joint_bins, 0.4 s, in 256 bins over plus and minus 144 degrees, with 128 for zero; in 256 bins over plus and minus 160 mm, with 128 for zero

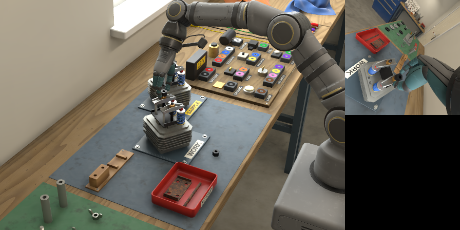R joints 23 45 20 58 23 81 -98, 561 -4 160, 0 0 -100, 8 100 0, 15, tips 13 20 104, 13 59 105, 6 37 62. Torso joints 498. Base. Camera 9 1082 887, 36 -75 -55, -90 -44 2

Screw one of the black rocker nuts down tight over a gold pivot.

128 128 128 128 128 128 128 37 128 131 128 128 124 128 128 128 128 128 128 128 128
